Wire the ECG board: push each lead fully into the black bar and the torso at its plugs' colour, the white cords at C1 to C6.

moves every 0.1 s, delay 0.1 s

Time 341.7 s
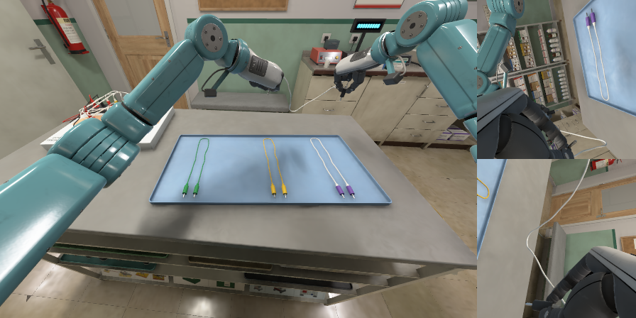C543 R590542382540582540430500571000t515535624i516557626m506544564e604534287 L526537370533556576408499540001t515465624i516444626m507455563e442541304 E500543

hold
B501502501
B503507503
B506514506
B509522510
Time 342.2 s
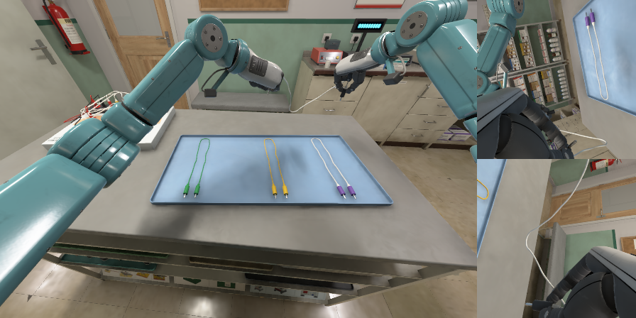C543 R590542382540583540430500571000t515535624i516557626m506544564e603534287 L526537370532556576408499540001t515465624i516444626m507455563e442541304 E500543

B513529513
L499500500 B515535516
B517541519
B520547521
B522552523
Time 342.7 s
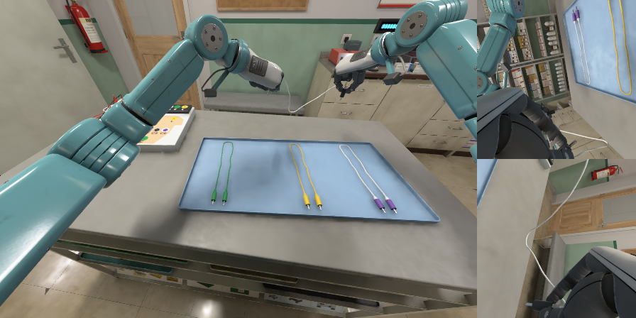C543 R590543382540583540430500571000t515535624i516557626m506544564e603534287 L526537370532556576408499540001t515465624i516444626m507455563e442541304 E500543

B523555525
B524558526
B525561527
B526563528
B526564529
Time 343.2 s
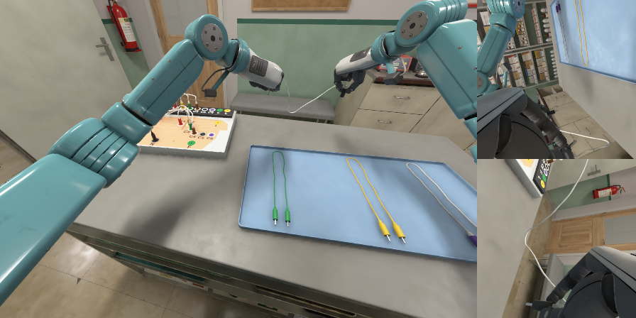C543 R590542382540583540430500571000t515535624i516557626m506544564e603534287 L526537370533556576408499540001t515465624i516444626m507455563e442541304 E500543

B526564529
B526562528
B525560527
B524558526
B523554525
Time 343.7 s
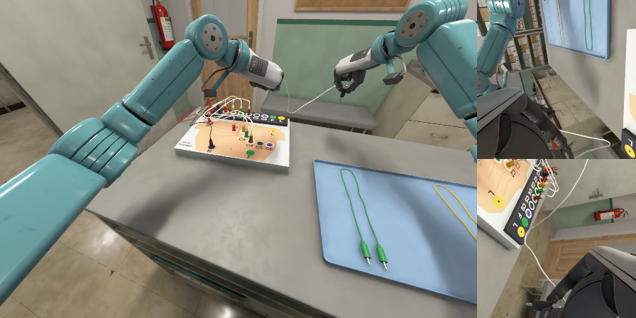C543 R590542382540583539430500571000t515535624i516557626m506544564e604534287 L526537370533556576408499540001t515465624i516444626m507455563e442541304 E500543

B521550523
B519545520
B516539518
B514533515
B511526512
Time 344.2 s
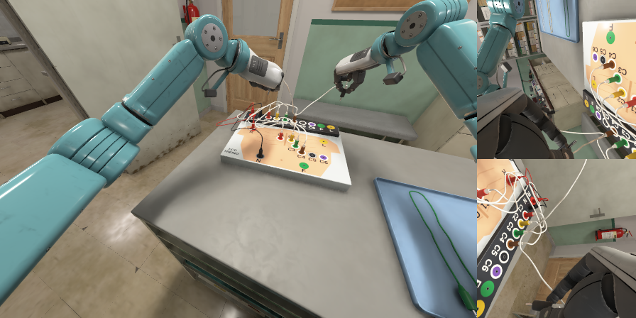C543 R590542382540582539430501571000t515535624i516557626m506544564e601534288 L526537370533556576408500540001t515465624i516444626m507455563e440541304 E500543

B508519509
B505512506
B503506502
hold
hold
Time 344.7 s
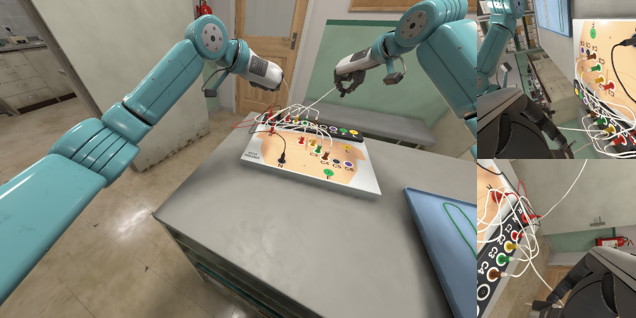C543 R590542382541582540430501571000t515535624i516557626m506544564e604534287 L526537370533556576408500540001t515465624i516444626m507455563e442541304 E500543

hold
hold
hold
hold
R500507502 L505507501
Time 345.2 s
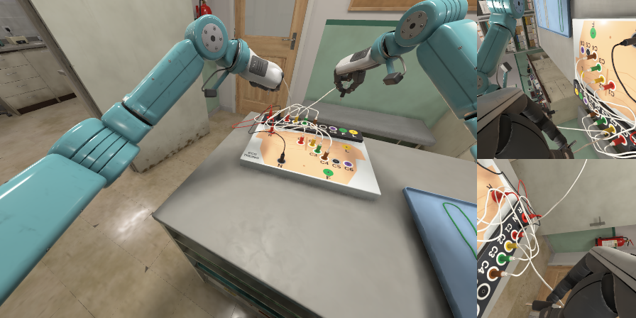C543 R590542382540583540430500571000t515535624i516557626m506544564e604534287 L526537370533556576408499540001t515465624i516444626m507455563e442541304 E500543

R499515504 L510516502500499500500
R499526507500499500500 L514524504
R499532509501499500500 L515526504500499500500
R498538508501499500500 L513521503500499499500
R497540507 L509514502
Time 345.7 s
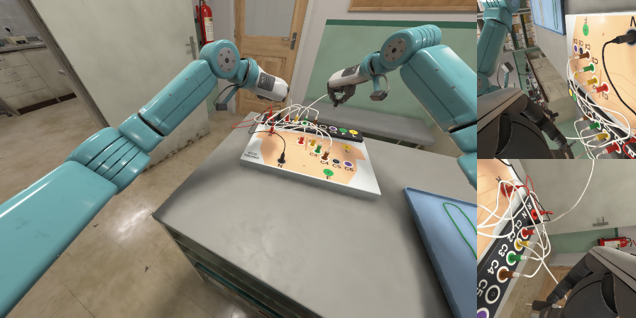C543 R589554385540582540429500570000t515535624i516557626m506544564e604539287 L532547371532556576408500539001t515465624i516444626m507455563e446545303 E500543

R497535505 L504507501
R497527503
R498517501
R498510501
R499504501
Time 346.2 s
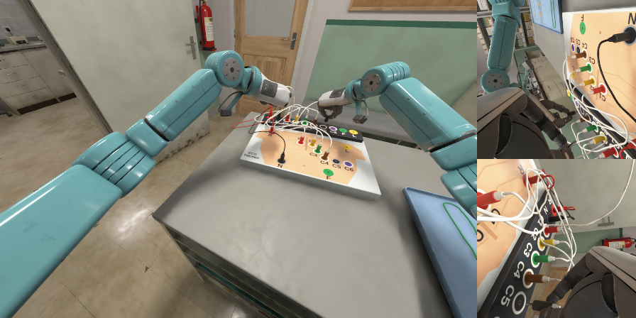C543 R588568387540582541429500570000t515535624i516557626m506544564e603547286 L534549372532556577408500538001t515465624i516444626m507455563e447547303 E500543

R500502500
hold
hold
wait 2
R500502500499500501500
R500504500
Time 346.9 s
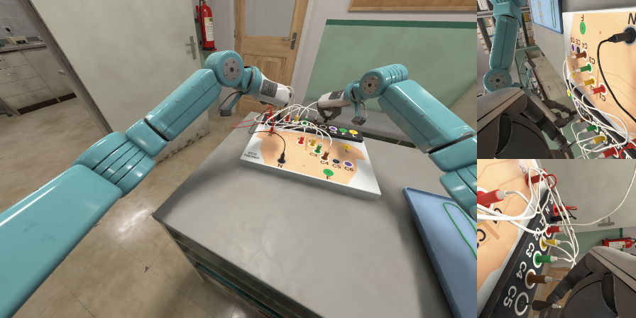C543 R588570387540582541429500570000t515535624i516557626m506544564e603548286 L533549372532556577408500538001t515465624i516444626m507455563e447547303 E500543

R500505500
R500505500499500500500
R500506500
R500506500
R500507500
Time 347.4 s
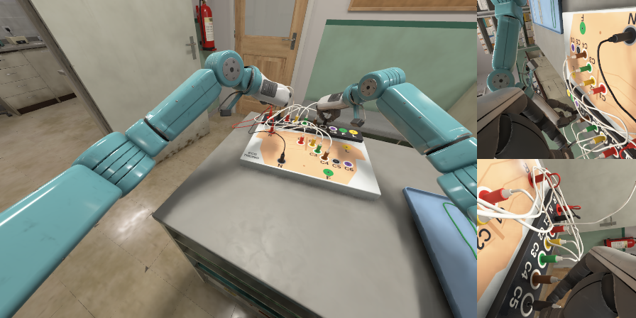C543 R588572387539583540429500570000t515535624i516557626m506544564e603549286 L533549372532556577408500538001t515465624i516444626m507455563e447547303 E500543

R501507500
R501507500
hold
hold
R500502500t502513496i503485495m500501499 L501500500
